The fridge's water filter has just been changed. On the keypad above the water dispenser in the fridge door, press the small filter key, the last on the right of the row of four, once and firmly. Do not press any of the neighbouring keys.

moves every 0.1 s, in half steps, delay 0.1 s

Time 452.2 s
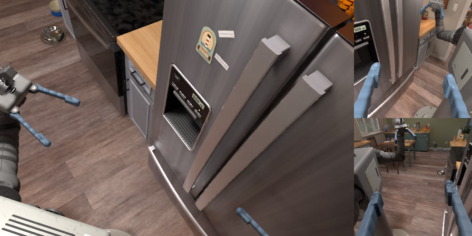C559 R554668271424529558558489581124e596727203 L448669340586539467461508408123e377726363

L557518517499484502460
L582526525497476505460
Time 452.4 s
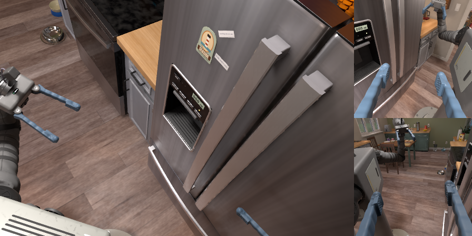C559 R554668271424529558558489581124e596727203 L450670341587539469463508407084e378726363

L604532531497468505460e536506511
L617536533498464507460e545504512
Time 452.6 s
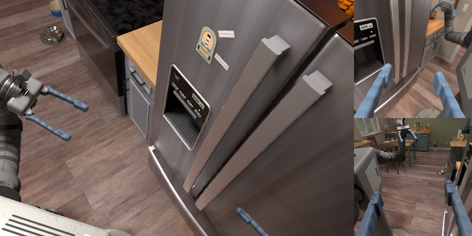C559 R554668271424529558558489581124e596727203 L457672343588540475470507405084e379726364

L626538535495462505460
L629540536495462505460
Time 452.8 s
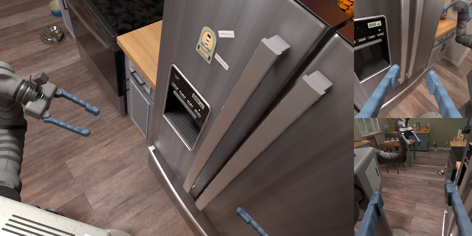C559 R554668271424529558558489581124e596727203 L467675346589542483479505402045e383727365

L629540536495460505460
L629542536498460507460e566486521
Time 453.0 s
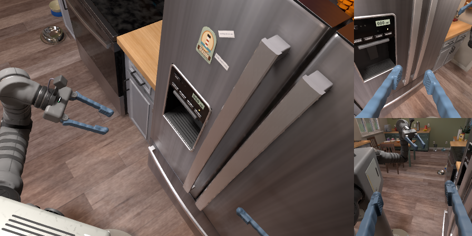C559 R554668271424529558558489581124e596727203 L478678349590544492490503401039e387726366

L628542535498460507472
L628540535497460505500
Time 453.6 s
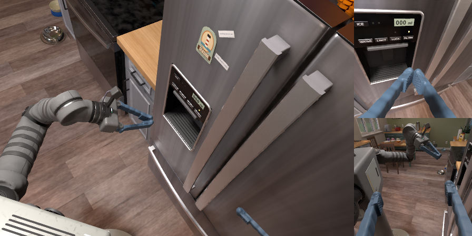C559 R554668271424529558558489581124e596727203 L510689358585549520523501403000e405720371

L620540543497462505500e563406518
L616538542497464505500e566402513
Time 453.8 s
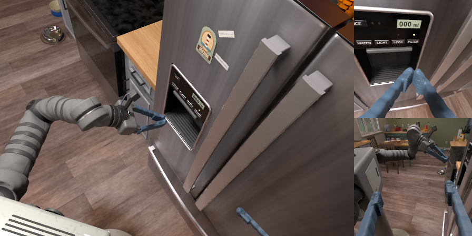C559 R554668271424529558558489581124e596727203 L521692361581552529534500406000e410713373

L601534542497468505500e564406505
L588530540497472505500e558414500
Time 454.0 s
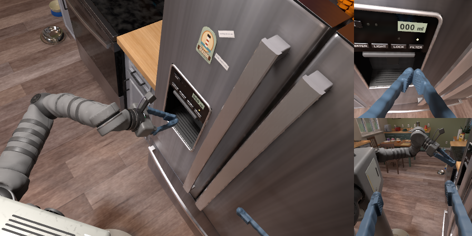C559 R554668271424529558558489581124e596727203 L530695364576553536543500410000e416705375

L569524537499476502500e549426497
L552516531499482502500e536440496
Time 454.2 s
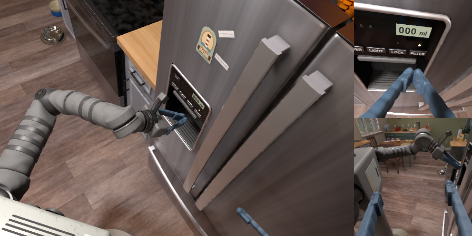C559 R554668271424529558558489581124e596727203 L538698368573555542550500413000e421698375

L534510524499488502500e524456495
hold
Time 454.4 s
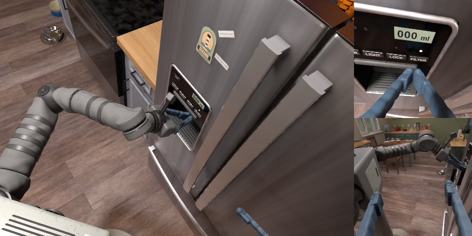C559 R554668271424529558558489581124e596727203 L542699370570555545554500416000e425692375

hold
hold
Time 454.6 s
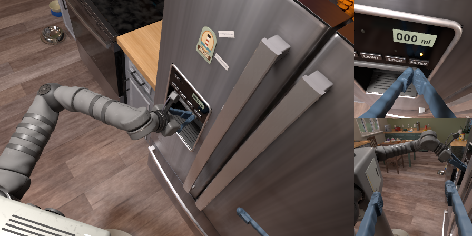C559 R554668271424529558558489581124e596727203 L543699371569556546556500417000e426689374

hold
L502498499
L505496496
L509494495e508488498
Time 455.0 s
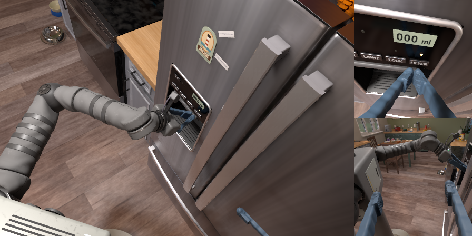C559 R554668271424529558558489581124e596727203 L543699371569556546556500417000e426689374

L510494493e510482497
L511494495e510482497
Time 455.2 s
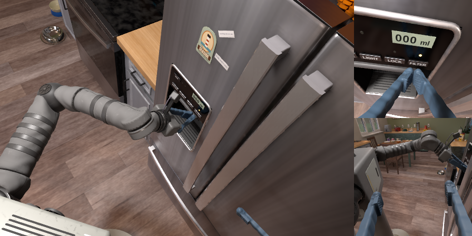C559 R554668271424529558558489581124e596727203 L544699371569556546556500417000e427688374

L512494499e508486498
L514498504e508490498
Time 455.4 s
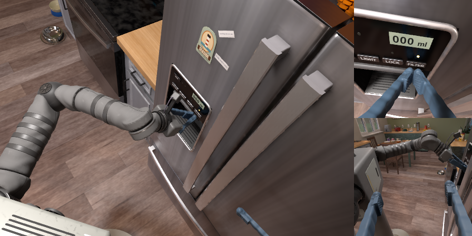C559 R554668271424529558558489581124e596727203 L545698370569556546556500417000e428687374

L512500507e506494498
L511500509e504494499
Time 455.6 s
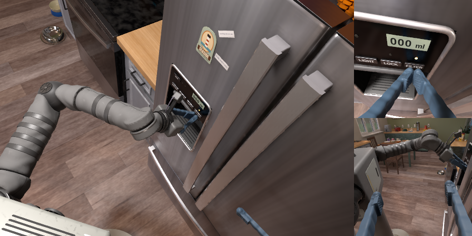C559 R554668271424529558558489581124e596727203 L546698370569556546556500417000e428686374

L511500509e504494499
L513500509e506494498
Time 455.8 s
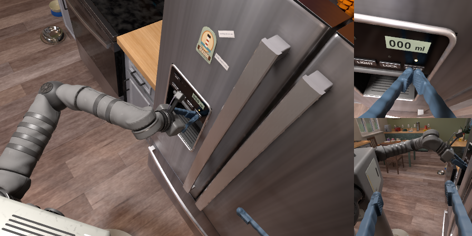C559 R554668271424529558558489581124e596727203 L547698371569556546556500417000e429685373

L513500511e506494498
L501500502e500502500
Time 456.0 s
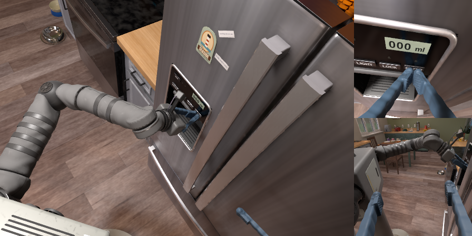C559 R554668270424529558558489581124e596727203 L547698371569556546556500417000e429685373

hold
hold
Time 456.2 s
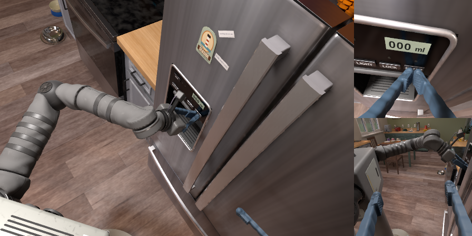C559 R554668270424529558558489581124e596727203 L547698371569556546556500417000e429684373

hold
hold
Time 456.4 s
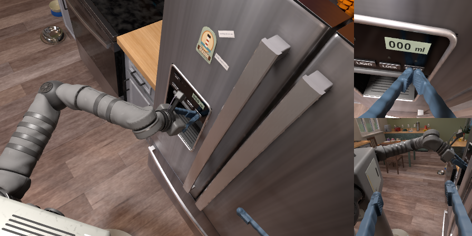C559 R554668270424529558558489581124e596727203 L547698371569556546556500417000e429685373

L502500501
L498500499
L482498488e484484502
L461496473502500499540e466462503
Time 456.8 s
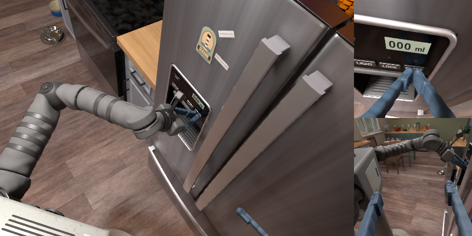C559 R554668271424529558558489581124e596727203 L547698371569556546556500417000e429685373

L439488455502500499540e446436501
L422482443500500500540e440434500
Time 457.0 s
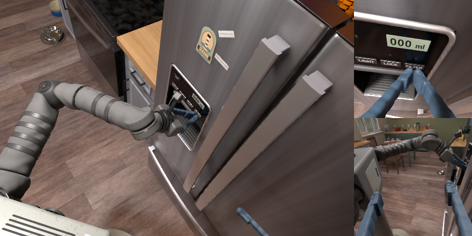C559 R555669271424529558558489581124e596727203 L545698370569556546556500417000e427683374

L413472435498500501540
L411466436498500501540
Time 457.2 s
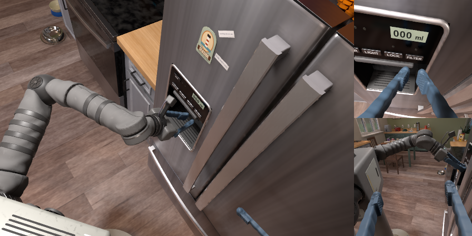C559 R554668271424529558558489581124e596727203 L539696365569555547556500417028e422677374

L417458440498500501540
L427456446499500502540
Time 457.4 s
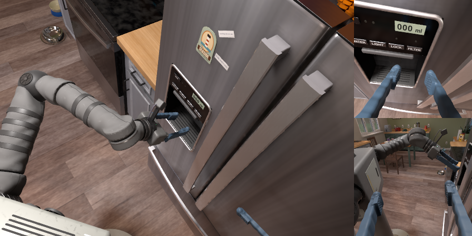C559 R554668271424529558558489581124e596727203 L531694360569555547556500417060e417673374

L440458457499500502540
L455464467
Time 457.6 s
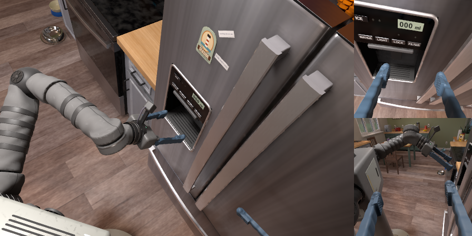C559 R554668271424529558558489581124e596727203 L525690355569555546556500417100e413670373

L474478480
hold
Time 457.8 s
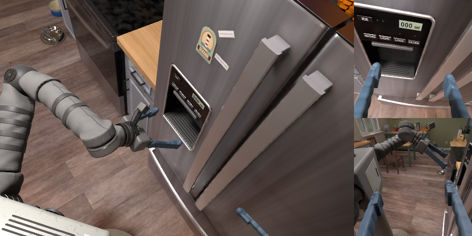C559 R554668271424529558558489581124e596727203 L520687352569555546556500417124e411667372

L498498499500500500500
L500498500
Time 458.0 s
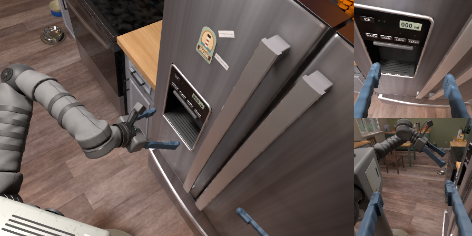C559 R554668271424529558558489581124e596727203 L519686351569556546556500417124e410665372

hold
hold
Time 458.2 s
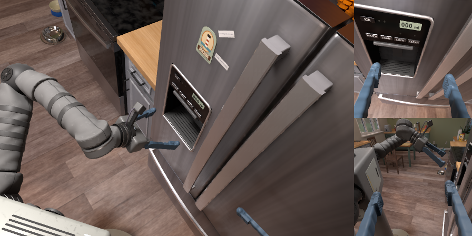C559 R554668271424529558558489581124e596727203 L519686351569556546556500417124e410665372

hold
hold
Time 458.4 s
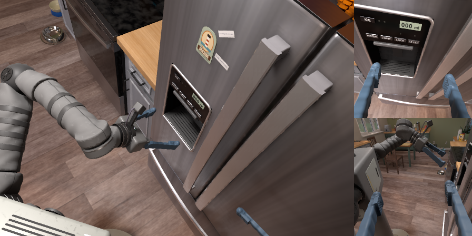C559 R554668271424529558558489581124e596727203 L519685351569556546556500417124e410665372

hold
hold
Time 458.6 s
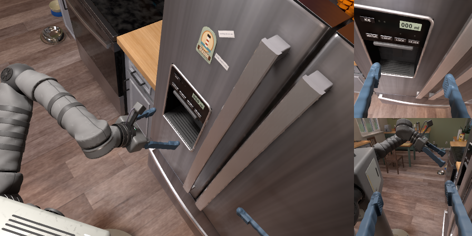C559 R554668271424529558558489581124e596727203 L519685351569556546556500417124e410665372

hold
hold
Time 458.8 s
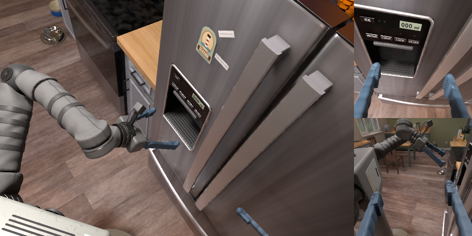C559 R554668271424529558558489581124e596727203 L519685351569556546556500417124e410665372

done
